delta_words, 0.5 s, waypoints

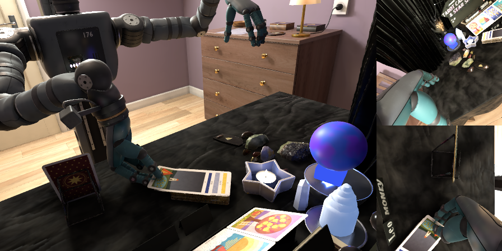R -93 315 403, 77 62 -14, -61 79 11, 0, tips 15 39 124, 24 53 125, 7 52 125, -10 40 63, -21 39 57. L 147 124 779, 0 100 0, -58 0 82, 96, tips 15 12 123, 21 -106 124, 4 -106 125, -13 -107 122, -28 -104 102. Camera 346, -3 46 89, 100 7 0

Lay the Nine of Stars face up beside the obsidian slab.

R left 3 up 10 tipright 2t501504499i500498499m500497499r500501498l500501499 L right 0 tipaway 0
